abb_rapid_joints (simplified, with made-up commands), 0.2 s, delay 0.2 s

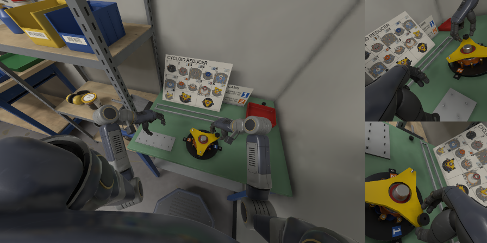R joints 8 20 -18 100 30 -88 -34, 467 -67 75, 0 0 -100, 60 80 0, 36, tips 15 21 124, 24 73 125, 7 72 125, -10 40 66, -21 39 60. L joints 44 9 -9 118 49 -104 -38, 388 238 127, 4 -25 -97, -86 48 -16, 64, tips 15 -7 124, 24 -86 126, 6 -86 125, -10 -40 66, -22 -39 60. Torso joints 631. Base. Head 16 54. Camera 102 21 643, 57 16 -81, 28 -96 0
T_ROB_R: MoveAbsJ [7.7,19.6,-18.4,99.9,29.6,-88.2,-34.4], v10, fine, tool0;
T_ROB_R: g_MoveTo 36.2;
T_ROB_R: Set_thumb [14.6,21.2,124.4];
T_ROB_R: Set_index [23.8,72.5,125.1];
T_ROB_R: Set_middle [6.7,72.3,125.2];
T_ROB_R: Set_ring [-9.7,39.8,65.9];
T_ROB_R: Set_little [-21.0,38.8,59.6];
T_ROB_L: MoveAbsJ [43.9,8.6,-9.3,118.0,49.3,-104.3,-37.8], v10, fine, tool0;
T_ROB_L: g_MoveTo 63.8;
T_ROB_L: Set_thumb [14.9,-7.2,124.5];
T_ROB_L: Set_index [23.6,-85.9,125.7];
T_ROB_L: Set_middle [6.3,-86.3,125.3];
T_ROB_L: Set_ring [-9.7,-40.2,65.7];
T_ROB_L: Set_little [-21.6,-38.8,59.6];
Set_torso [631.0];
Set_base [0.0,0.0,0.0];
Set_head [16.0,53.9];

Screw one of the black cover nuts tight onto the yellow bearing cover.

T_ROB_R: MoveAbsJ [9.2,22.6,-18.4,96.1,36.4,-92.3,-45.0], v80, fine, tool0;
T_ROB_R: g_MoveTo 36.0;
T_ROB_R: Set_thumb [14.4,21.1,124.5];
T_ROB_R: Set_index [23.6,72.8,125.1];
T_ROB_R: Set_middle [7.1,72.3,125.1];
T_ROB_R: Set_ring [-9.8,39.8,65.8];
T_ROB_R: Set_little [-21.2,39.3,59.4];
T_ROB_L: MoveAbsJ [43.9,8.6,-9.3,118.0,49.4,-104.3,-37.9], v10, fine, tool0;
T_ROB_L: Set_thumb [14.9,-6.6,124.5];
T_ROB_L: Set_index [23.6,-86.0,125.7];
T_ROB_L: Set_middle [6.3,-85.9,125.3];
T_ROB_L: Set_ring [-9.8,-40.1,65.5];
T_ROB_L: Set_little [-21.4,-38.8,59.5];
Set_base [0.0,0.1,0.0];
